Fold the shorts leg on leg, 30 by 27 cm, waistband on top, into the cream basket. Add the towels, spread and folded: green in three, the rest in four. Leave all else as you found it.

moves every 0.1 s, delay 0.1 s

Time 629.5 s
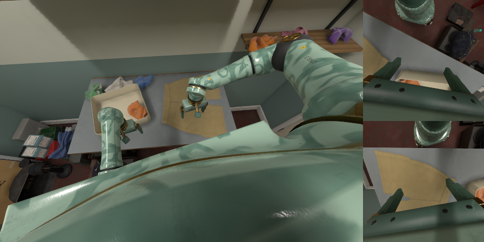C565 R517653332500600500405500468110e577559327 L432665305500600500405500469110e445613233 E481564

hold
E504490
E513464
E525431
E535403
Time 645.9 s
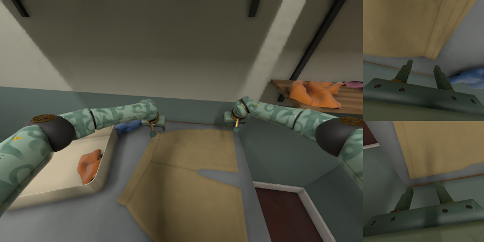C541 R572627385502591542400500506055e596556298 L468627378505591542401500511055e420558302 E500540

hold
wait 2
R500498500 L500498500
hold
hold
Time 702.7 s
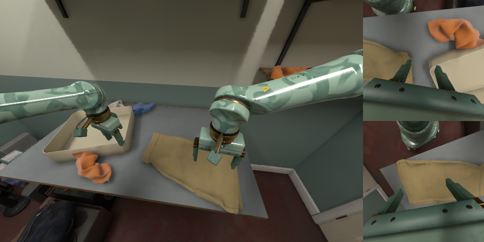C541 R528595304500600500402500522110e594515292 L434603334500600503411499545060e382537279 E500540

L541499509498514501500
L532499507499511501500
L521499505499507500500
L510499502
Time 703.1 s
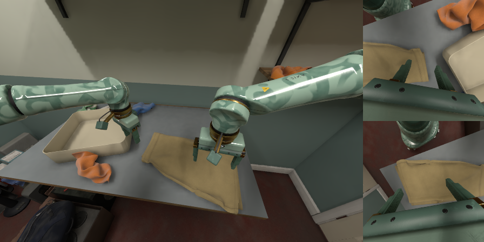C541 R528595304500600500402500522110e594515292 L448602338499600500420499560060e394537290 E500540

hold
L501500500501500500500
hold
L500499499
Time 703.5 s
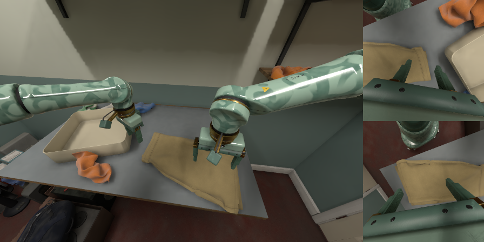C541 R528595304500600500402500522110e594515292 L451603339500600500422500562060e397537292 E500540

hold
B500504495
B500510486
B501516475
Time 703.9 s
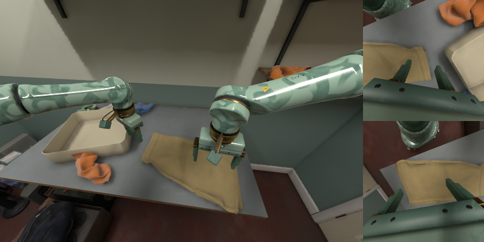C541 R528595304500600500402500522110e594515293 L451602339499600500422500562060e396537291 E500540

B502522465
B503529456
B504534448
B505539440
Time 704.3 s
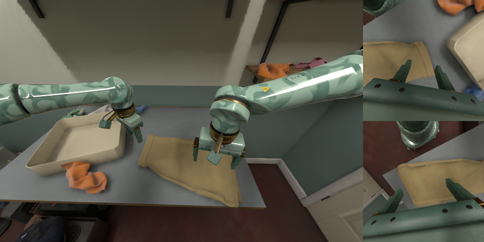C541 R528595304500600500402500522110e594515292 L451602339499600500422500562060e396537292 E500540

B506544434
L500500500 B506547429
B506549425
B507551422
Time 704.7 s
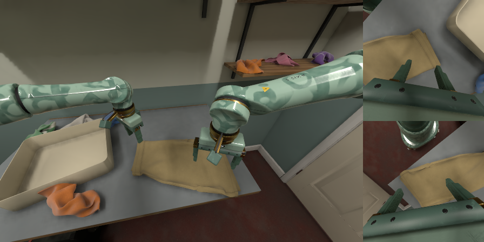C541 R528595304500600500402500522110e595515295 L451602339500600500422500562060e397537289 E500540

B507552420
B507552420
B507551422
B507549426
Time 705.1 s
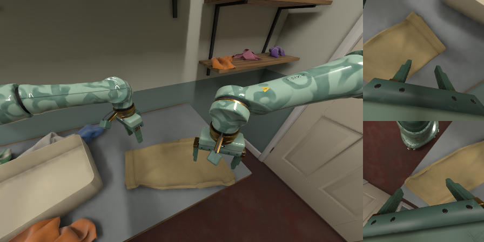C541 R528595304500600500402500522110e595515295 L451602339500600500422500562060e397537289 E500540

B506546430
B505543435
B504538442
B504533450
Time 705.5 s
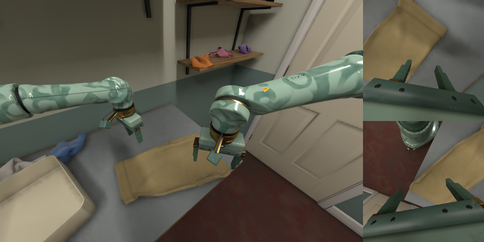C541 R528595304500600500402500522110e595515294 L451602339500600500422500562060e397537289 E500540

B503528459
B502521468
B501514478
B501508488
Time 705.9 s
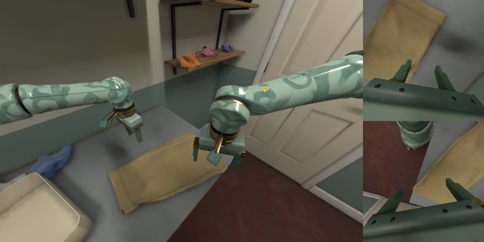C541 R528595304500600500402500522110e595515293 L451602339500600500422500562060e397537291 E500540

hold
hold
hold
hold
R490501498500504500460 L503500503500501500482
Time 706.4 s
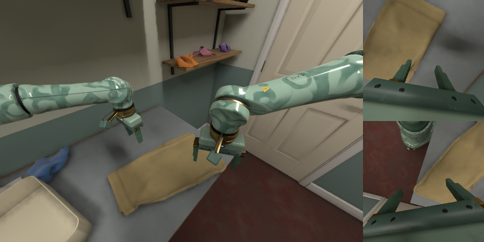C541 R528595304500600500402500522110e594515292 L451602339500600500422500562060e397537292 E500540

R479503496501508501460 L507501506499503499500
R470506494501512501460 L510503509499505499500
R466510493501515502462 L512506511499506498500
R466515494501516502500 L512509511499506498500
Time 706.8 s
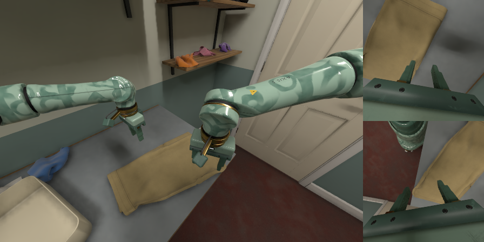C541 R522596303499600500405499530070e587516296 L453603341500600499424501564042e400538294 E500540

R468518495502516502500 L511512510499506499500
R472522495502516502500 L510514509499506499500
R476525495502516503500 L509517508499506498500
R481527496502517503500 L507519506499506498500
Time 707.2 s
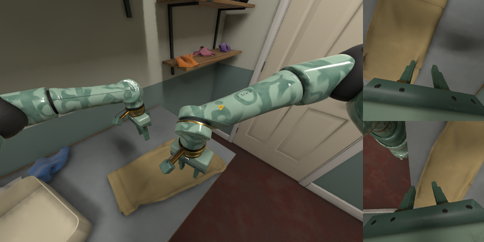C541 R506604301498600503416497555042e574522302 L459608346502600496431504572042e406542298 E500540

R485528497501517502500 L505521504499506498500
R489530498501516502500 L504522503500506498500
R493532499502515502500 L503525502500505499500
R497536499502510502500 L502531500500503499500
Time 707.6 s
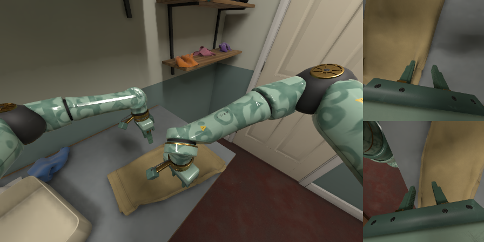C541 R499617299496600505433493574042e566531305 L461618348505600494438508578042e410549299 E500540

R499538499501505501500 L500536500500502500500
R500532500 L499532500
R500523500 L500523499
R501512499 L500512499
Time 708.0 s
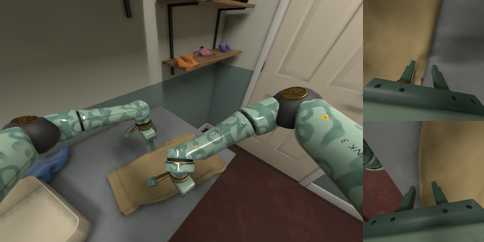C541 R498632299495600507441492580042e563542306 L462632348505600493441509580042e413558299 E500540

hold
hold
hold
hold
hold
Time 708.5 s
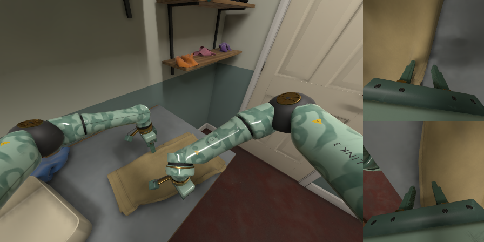C541 R498635299495600507441491580042e563545306 L462635348505600493441508580042e413560299 E500540

R500499500 L500499500
R500499501
L501499500
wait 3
R499503499 L500502499
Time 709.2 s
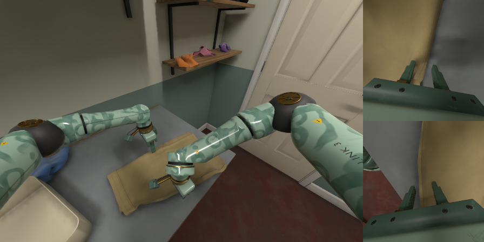C541 R498635300495600507441491580042e563545306 L462635349505600493441508580042e413560300 E500540

R499506500 L500505499
R499509501 L501509498
R499510501 L501510498
R499509500 L501508498
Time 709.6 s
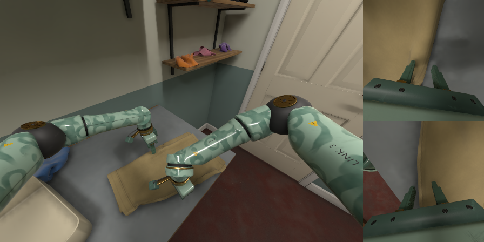C541 R498638300495600507441491580042e562546306 L462638348505600493441509580042e414561299 E500540

R499505500500500501500 L501505498
R500502500
hold
hold
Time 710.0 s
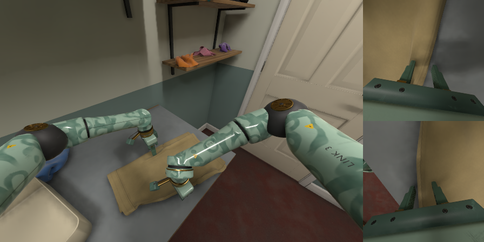C541 R497640300494600507441491580042e562548306 L462640348505600493441509580042e414562299 E500540

L500500500
L500500500500499500500
R500501500 L500501499
R500502500 L500502499
R499502499 L500503500
R499502500 L501503500
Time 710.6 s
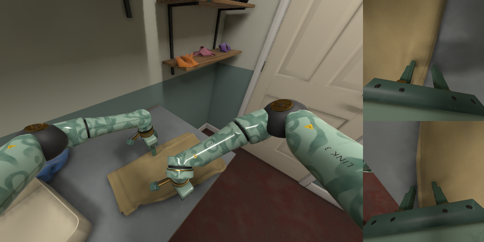C541 R497641300494600507441491580042e562549306 L462640348505600493440509580042e414563299 E500540

R500503500 L501503499
L500503499
R500503500 L500503499
L500504499
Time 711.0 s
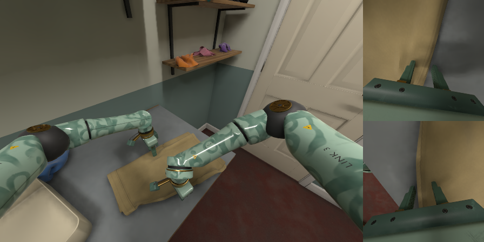C541 R497641300494600507441491580041e561549306 L463642348505600493440508580042e415564299 E500540

hold
R500502500
hold
L500503499
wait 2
R500502500500499500460 L500503499500500499460
R499502501 L501503498500500499460
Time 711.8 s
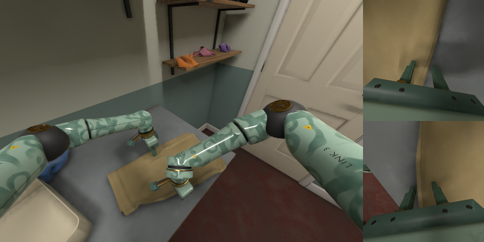C541 R497641300494600507441491580041e561549307 L463642348505600494440508580042e415564299 E500540

R498502502 L502503496499501500467
R498506504 L500505497
R499505504 L501505497
R498505504 L502504495
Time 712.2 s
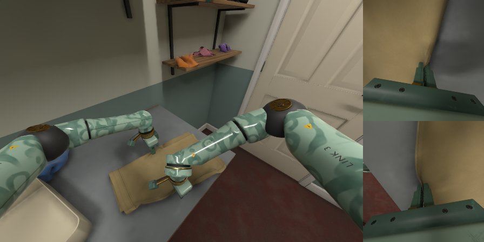C541 R496640302494600507440491580004e561549307 L463641347505600493441509580004e414564300 E500540

R498504504 L502504494
R498503504 L502504494
R498503504 L502503495499500500500
R498502503 L502503496
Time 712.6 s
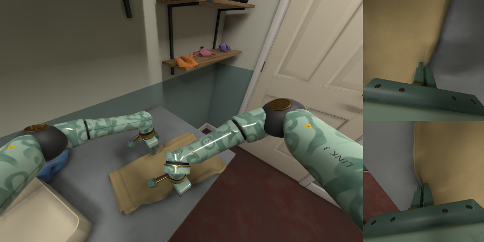C541 R495640302495600506440492580004e560548307 L464641346505600494441508580004e414563299 E500540

R498502503 L502503497
hold
L501504497
hold
L501503497
hold
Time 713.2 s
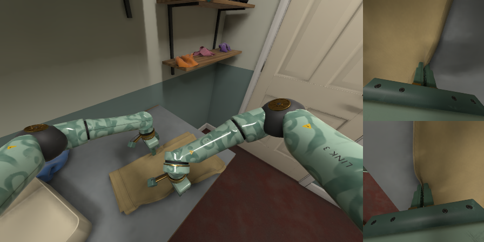C541 R495640303495600507440492580004e560548307 L464641345505600494441508580004e414563299 E500540

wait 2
R500499502 L501500498
R500495502 L501496498
R499491501 L500490499
R499487499 L500485499
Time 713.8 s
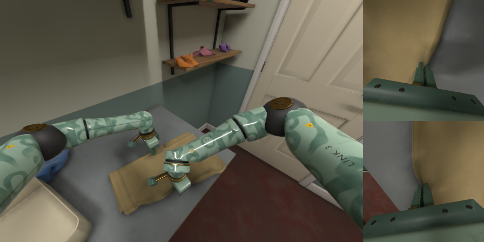C541 R495639303494600507440491580004e560548306 L465640345505600493441508580004e413563299 E500540

R500485499 L500483499
R500485499 L500483500
R500485499 L500484500
R500486499 L500485499
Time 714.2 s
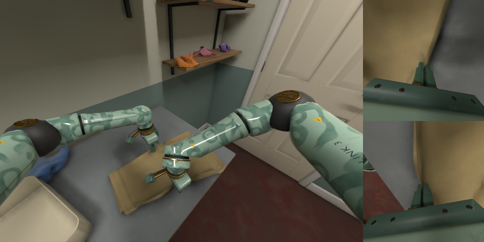C541 R495632303494600507440491580004e561543306 L465633345505600493441509580004e412559299 E500540

R500489500 L500487499
R501493499 L501492499
R501496499 L500496500
hold
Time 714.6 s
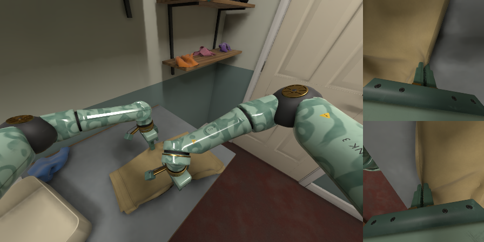C541 R495628303494600507440491580004e562540306 L465629344505600493441509580004e411556299 E500540

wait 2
L500499500
R500495499 L500494500
R500489499 L500489499
R500484499 L500483499
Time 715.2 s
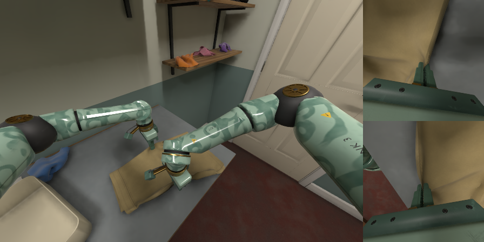C541 R495627303494600507440491580004e562540306 L465627345505600493441509580004e411556299 E500540

R500481499 L500480499
R500479500 L500478500
R500478500 L501478499
R500478499 L500477499
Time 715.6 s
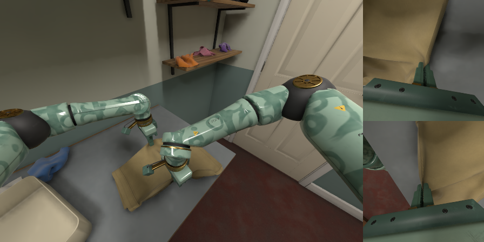C541 R495619303494600507440491580004e564534306 L465620345505600493441509580004e410551299 E500540

R500480499499501499500 L500478499
R500484500 L500483500
R500489499500500500500 L500489500
R500494499
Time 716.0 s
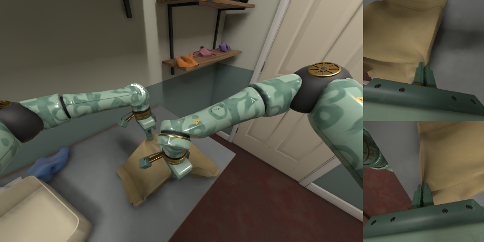C541 R495611303495600506441492580004e565529305 L465611345505600493441509580004e409546299 E500540

hold
hold
hold
L500499499
R500499499 L500498499
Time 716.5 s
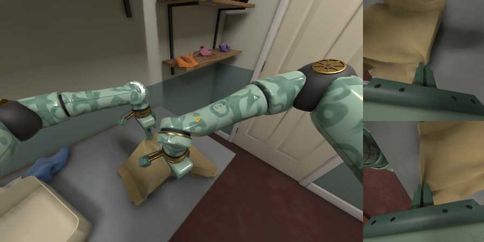C541 R495610303495600507441491580004e565528304 L465610345505600493441509580004e409546299 E500540

R500493499 L500493500501500499500
R499486500500500499500 L500486500
R499478499500500498500 L500477499501500499500
R500473499500500498500 L500472499502500500500
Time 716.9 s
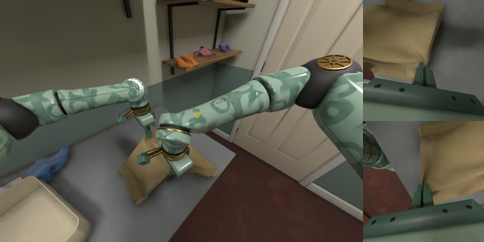C541 R495607303495600507441492580004e565526304 L465607345506600494441509580004e408544299 E500540

R500471499500500498500 L500471499502500500500
R500472499500501497500 L501472499502500499500
R500473500500501497500 L500473499502501499500
R500474500500500497500 L499474499502500499500
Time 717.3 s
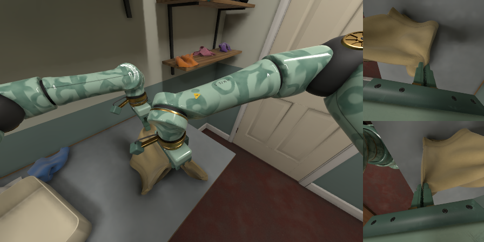C541 R495594303499600507441494581004e564519302 L465594345507600497441506580004e407538298 E500540

R502475500501497497500 L499475499503498499500
R503476500502495496500 L499475498504495498500
R503476501503494495500 L498476497505493497500
R504476502503493494500 L496476495505492496500
